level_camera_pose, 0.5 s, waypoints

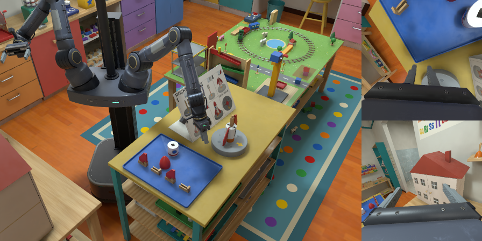R -859 898 1533, 13 7 -99, -99 10 -13, 110. L 126 1170 1218, 22 94 -25, -30 31 90, 27. Base. Camera 1328, 0 65 76, 100 0 0
R285724633513507401401510487110 L532793555522594475470531590027 B500500500

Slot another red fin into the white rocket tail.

L502798536520595478528516595027
